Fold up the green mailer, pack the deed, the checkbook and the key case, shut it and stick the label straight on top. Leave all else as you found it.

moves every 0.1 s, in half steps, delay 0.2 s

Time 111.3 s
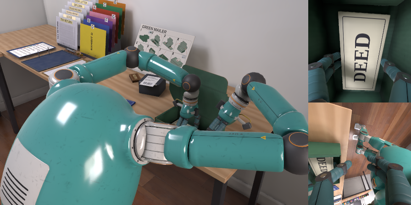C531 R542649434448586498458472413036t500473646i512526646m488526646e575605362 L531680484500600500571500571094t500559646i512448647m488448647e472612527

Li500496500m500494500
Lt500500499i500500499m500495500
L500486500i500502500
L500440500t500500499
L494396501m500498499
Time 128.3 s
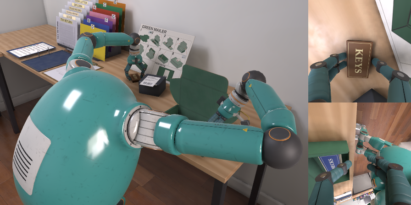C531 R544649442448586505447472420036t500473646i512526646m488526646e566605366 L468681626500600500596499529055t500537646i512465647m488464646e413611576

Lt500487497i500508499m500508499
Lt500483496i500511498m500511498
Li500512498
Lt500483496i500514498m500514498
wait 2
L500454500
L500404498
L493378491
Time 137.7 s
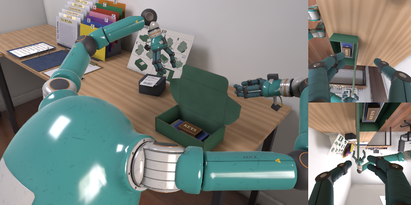C531 R575617466432531567431505428036t500473646i512526646m488526646e581620364 L511626532536588470562501578069t500544645i512457647m488458647e424600527

R455518540t500506500 Lt500488500i500512500m500512500
R444522550498502500500t500506500i500495500m500495500 Lt500488500i500512500m500512500
R450520547t500506500i500495500m500495500 Lt500496499i500503499m500503499
R468514531500502500500t500506500i500495500m500495500 Lt500489497i500509498m500509498
Rt500506500i500495500m500495500 Lt500498500i500502500m500502500
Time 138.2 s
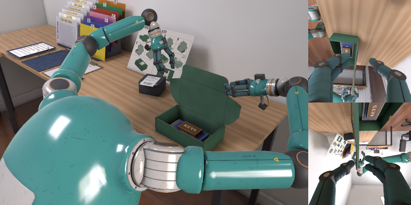C531 R566621475433531567430504428022t500481646i512520646m488520646e581622367 L511626532536588470562501578042t500530646i512470647m488471647e424600527

Rt500506500i500495500m500495500 Lt500491498i500508499m500508499
Rt500506500i500495500m500495500 Lt500502502i500499501m500499501
Rt500506499i500495500m500495500 Lt500503501i500499500
R498500498504500497500t500506499i500495500m500495500 Li500498501
R493500493520500481500t500503500i500495500m500495500
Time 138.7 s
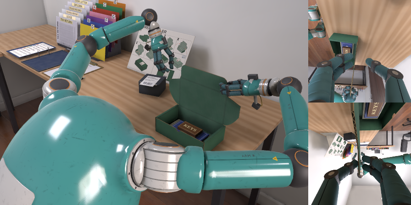C531 R563622477433531567430504429006t500489646i512513647m488512647e581623369 L511626531536588470562500578031t500524645i512476646m488476646e424600527

R488502485539500462500t500499500i500495500m500495500
R483506482548500453500t500501500i500499500m500497500
R484510484550500451500t500511495i500493497m500495497
R486514486550500451500t500521490i500487494m500489494
R488518485548500451500t500526485i500481490m500485492
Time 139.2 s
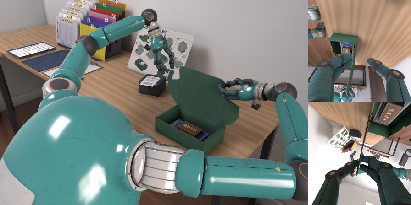C531 R561623475441528576436542435002t500489647i512510648m488506647e581626361 L511626531536588470562500578036t500527645i512474647m488474647e424600527

R488524487548500451500i500480490m500489494
R493528491550500451500
R495532493550500451500t500524486m500491495
R497536494548502451500
R500538498548502451500
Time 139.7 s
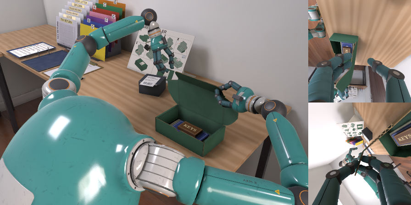C531 R557625471451514586467588467000t500491646i512510647m488502644e578636350 L511626531536588470562500578036t500527645i512474647m488474647e424600527

R502538500548500451500
R506538501548500451500i500484492
R506538503548502451500
R509536505548502451500
R511534507544500456500
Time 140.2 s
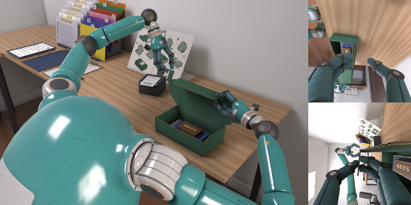C531 R556632471453495588510599511000t500491646i512507646m488504645e569659350 L511626531536588470562500578036t500527645i512474647m488474647e424600527

R509524507527500472500
R506516503i500487493m500487494
hold
R504510501498500502500
R504510501
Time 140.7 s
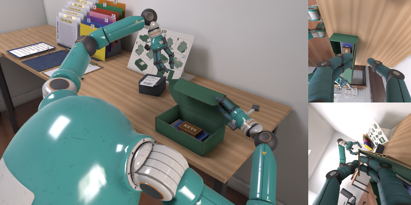C531 R557635472451484586536586536000t500491646i512506646m488505645e560674358 L511626531536588470562500578036t500527645i512474647m488474647e424600527

R504508499495500505500t500519490i500490495m500490495
R503500496477500521500t500507497i500497498m500496498
R503490492459500540500t500499500i500501500m500501500
R505482489450500549500t500498500i500503500m500502500
R507480491448500551500t500498499i500504500m500503500
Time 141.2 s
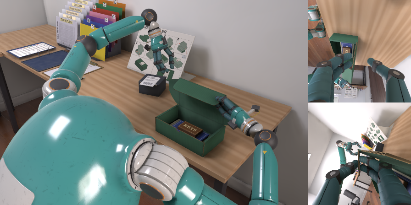C531 R557635471452487586531590531000t500491646i512506646m488506645e562672356 L511626532536588470562500578036t500527645i512474647m488474647e424600527

R507478495447500554500t500498499i500505500m500505500
R509476495448502551500t500490498i500512501m500513501
R514478484447510539500t500484498i500516501m500517501
R519480475443518528500m500514501
R522482471440524522500t500494500
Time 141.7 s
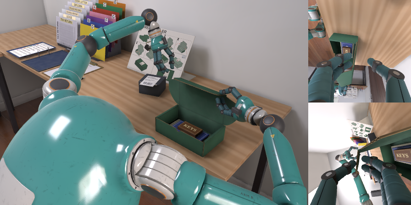C531 R559629469454509589482597481017t500480646i512515646m488514646e574649347 L512626532536588470562501578036t500527645i512474647m488474647e424600527

R527486472440526520500t500500501
R531488478438526520500m500502500
R538490485438526522500t500502500
R539494493440526520500
R540498499438526520500
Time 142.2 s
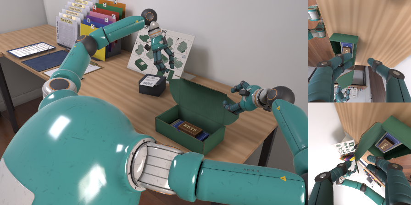C531 R567626462468549581456568441037t500472646i512526647m488526646e577616341 L511626531536588470562500578036t500527645i512474647m488474647e424600527

R541498505438526520500
R542500509440526520500
R542502509440526520500
R539504507442524520500
R523502505463514511500
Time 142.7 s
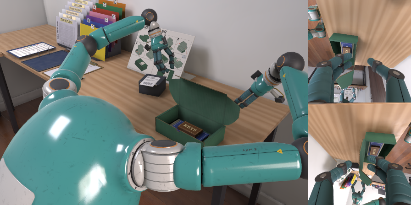C531 R578626461472581551431520431036t500473645i512526647m488526646e581608361 L511626531536588471562500578036t500527645i512474647m488474647e424600527

hold
hold
hold
R487534512t500504500i500496500m500497500 L512534486t500496500i500505500m500505500
R473568524t500505500i500495500m500496500 L524568471
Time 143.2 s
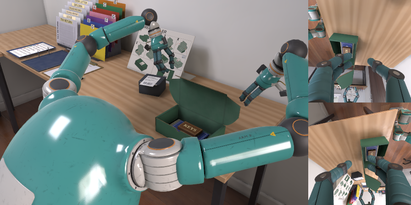C531 R582627462469588535424500435036t500473645i512526647m488526646e580605376 L511626531536588471562500578036t500527645i512474647m488474647e424600527

R468586529t500505500i500495500m500496500 L531586463500502500500t500496500i500506500m500505500
R471576524t500505500i500495500m500496500 L530576466t500496500i500506500m500505500
R482548515t500505500i500495500m500496500 L517548478500502498500t500496500i500506500m500505500
R493516505t500505500i500495500m500496500 Lt500496500i500506500m500505500
Rt500505500i500495500m500496500 Lt500496500i500506500m500506500
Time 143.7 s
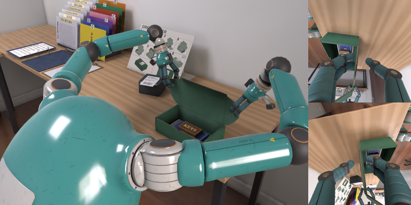C531 R576642467470589535424500435026t500479645i512520647m488522646e581612376 L517642525536588470563500578025t500523645i512480647m488480647e425606528

Rt500505500i500495500m500496500 Lt500496501i500506500m500505500
Rt500505500i500495500m500496500 Lt500496501i500506500m500506500
Rt500505500i500495500m500496500 Lt500495500i500506500m500506500
Rt500505500i500495500m500496500 L500500502t500494500i500506500m500506500
Rt500505500i500495500m500496500 Lt500494499i500506499m500506499
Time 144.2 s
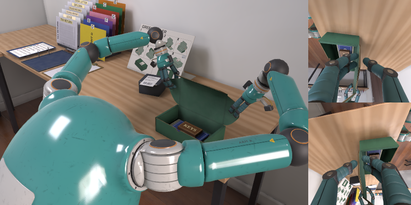C531 R575644468470588535424500435010t500487645i512512647m488515646e581613376 L518644524537588470563500577010t500516646i512490647m488488647e425607528

Rt500501500i500495500m500496500 Lt500494499i500504499m500501499
Rt500499500i500495500m500496500 Lt500497500i500502499
Ri500499500m500496501 Lt500493497i500507497m500508497
Rm500496500 Lt500486493i500513494m500514494
Ri500501499m500495500 Lt500480489i500518491m500518492
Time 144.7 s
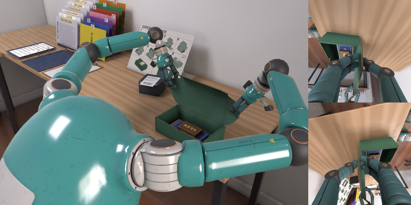C531 R575644468470588535424500435002t500489646i512507647m488510646e581613376 L518644524537588470563500577001t500510646i512494647m488491647e425607528

R493500495500516500500t500506498i500494498m500496498 L495500495500482500500
R484500488500544500500t500514493i500488495m500491495 L488500483500456500500
R476500483500562500500t500521489i500483492m500486492 L484500474502438500500e447474499
R470500484500566500500t500521488m500485492 L486500470502434500500t500480489e453468496
R468500490500566502500i500486493 L492500469500434498500
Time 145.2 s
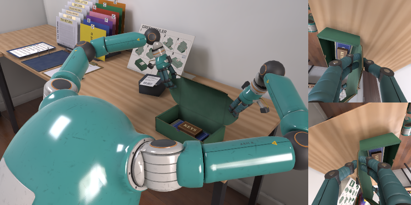C531 R574644467475589539416500446000t500490645i512505646m488507646e581612372 L517644523540588476551500586000t500509645i512496646m488493646e421606528

R467500496500566502500t500520489 L496500468498434498500
R466500503500566500500e497478506 L502498467498434498500
R467500507500566500500 L507498465500434500500
R467500510500566502500 L513498464500434500500
R468500514500566502500 L518498467500434498500m500513494
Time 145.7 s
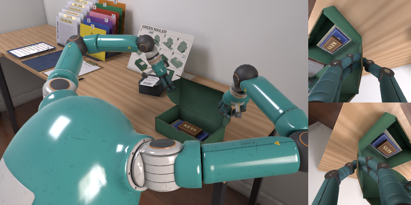C531 R566645464505588546401500511000t500491645i512503646m488507646e581607365 L514644515546588506486500599000t500509645i512496646m488495646e414600527

R476500513500550500500m500487494 L515498476500450498500
R487500508500524498500 L509496489500476498500
hold
hold
R491500505t500514493i500489495m500492496 L507498489t500485493i500512495m500509496
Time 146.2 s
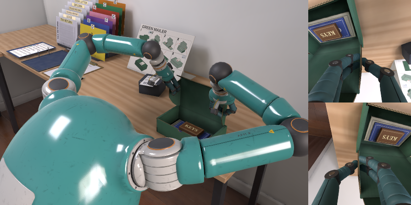C531 R561645466524588541413500550000t500491645i512505646m488505645e580605376 L517644510540588524448500585000t500509645i512495647m488495646e425597526

R481500511500496500500t500504498i500497499m500498499 L511498480500504502500t500496498i500504499m500503499
R472500516500492500500t500499500i500501500m500501500 L518498471500508502500t500501500i500499500m500499500
R468500520500490500500t500498500i500501500m500504501 L524498467500510500500t500501499i500499499m500496500e527494494
R467500523498486500500t500499499i500502499m500505501 L526498466500514500500t500501499i500498499m500494501
R469500524498482500500t500499499i500503499m500506501 L526500468500518500500t500500499i500497499m500493501
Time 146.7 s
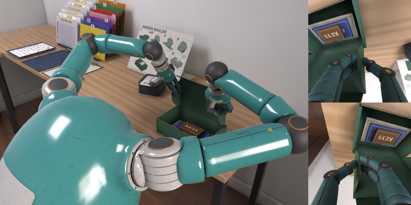C531 R557645468522588542412500547003t500487646i512508647m488505645e580605379 L519644506540588523450500587003t500514646i512492648m488496646e428597526

R478500519500478500500t500490499i500514499m500514501e498498512 L521500477500522500500t500508498i500486498m500486500
R489500510500474500500t500486499i500516500m500516501 L511500488500526500500t500512498i500483498m500484500
R508500485500468500500t500486499 L487500506500532500500t500512498i500485499
R525500464500462500500t500490499m500507500 L465500523498540500500t500508498i500493500
R543500460500458500500t500494499 L459500540500542502500t500504499i500499501
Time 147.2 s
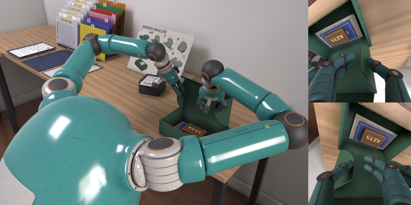C531 R551645472515588544405500532025t500476645i512519647m488518647e579605383 L523644500544588517464500593027t500525646i512481646m488482646e432597525

R552500463502458502500t500497500 L460500550500542500500t500499500
R543502458506462501500t500500501 L455502542499538494500t500495501
R527502448512468500500t500505501 L445502528498532488500t500494501
R520500441516470502500t500507501 L440502518500532484500
R521502447519468504500t500506500 L446502519498532482500
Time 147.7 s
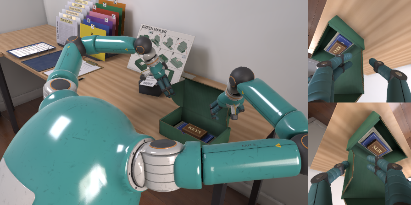C531 R561645461497587549400499494041t500466645i512525647m488525647e581607363 L512644510550587498503501600038t500530645i512475647m488475646e413601527

R537506475521462509500 L475506536491538479500
R557508504526458515500 L503510556486542474500
R567510521530456516500t500501500 L521512566484544470500e507534507
R564510526534454516500 L523510564484546468500
R555508531534454516500e514562557 L528506555484546468500
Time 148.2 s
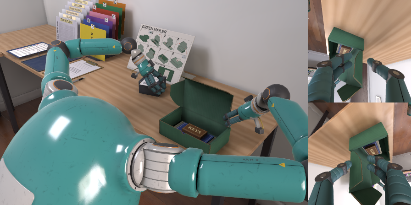C531 R571645454471574561408496461035t500473645i512525647m488525647e578609345 L505645519562574473536504593035t500527645i512475647m488475646e394605525

R544506539533456518500e513564583 L536508544484546468500
R515506552533456518500 L550508513484546468500
R485506556530458516500 L557508486484542470500
R481500537519474508500 L538500483491526479500
R492500513
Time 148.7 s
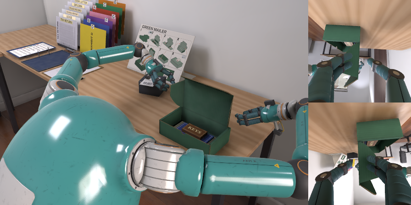C531 R580647465435547560432500426034t500474645i512525647m488525647e581626362 L515646528561548437572501570035t500527645i512475647m488475646e411620529

R498498500500500500500 L500498498
L500500500
R500502500 L504502497500498502500
R499502494496504503500 L512500472497488504500
R495500491495510505500 L519498447495476505500
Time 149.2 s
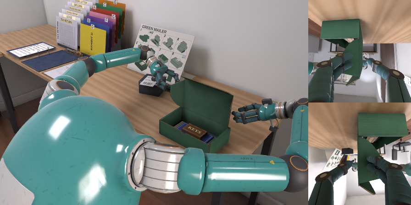C531 R577646468429542557438502422034t500474645i512525647m488525647e580630371 L518646526559542431577497564035t500527645i512475647m488475646e419624529

R486500498495516505500 L519498445496476503500
R475500507498518502500 L515498460498480500500
R472500514500516500500 L518500469498482500500
R474498516500514500500 L521500475500484500500
R483498512500510500500 L514500484500490500500m500499501
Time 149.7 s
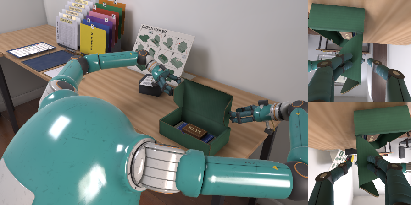C531 R574647468435542563429498429034t500474645i512525647m488524646e581629364 L523646515569542441564502577034t500527645i512475647m488476646e411623529

R493500505m500502501 Lm500498501
L502500498
Lm500497501
Rt500504500i500496500m500496500 L504500497t500497500i500505500m500502501
R494500501502502498500t500510500i500495500m500495500 L509500493502502498500t500490501m500504501
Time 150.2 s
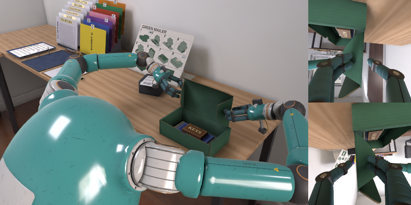C531 R571646470439542567426498433034t500474645i512525647m488525647e581629361 L525646513573542446559502581034t500527645i512475647m488476646e410622529

R486500504504502497500t500505500i500495500m500495500 L515500488504502497500i500505500
R487502506502502498500t500505500i500495500m500495500 L517502488t500495500i500505500m500504500
R487502512t500499500i500495500m500495500 L517500488i500501500m500501500
R490500513t500505498i500497499m500497499 L515500492t500495498i500504499m500504499
R490500513t500506498i500498499m500498499 L513500494
